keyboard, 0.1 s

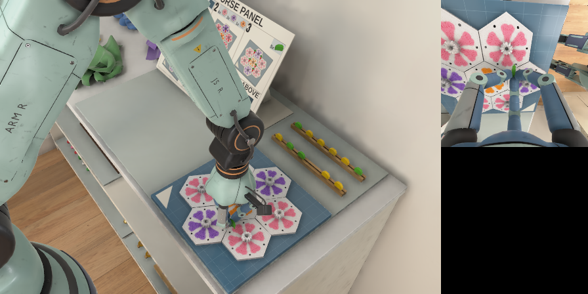R 13 709 463, -3 100 -6, -98 -4 -17, 4, tips 0 -13 145, 8 4 144, -6 3 143. Base. Camera 776, 0 73 68, 100 1 0

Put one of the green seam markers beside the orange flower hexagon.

> a1 f2 x4 thumb 0 0 1
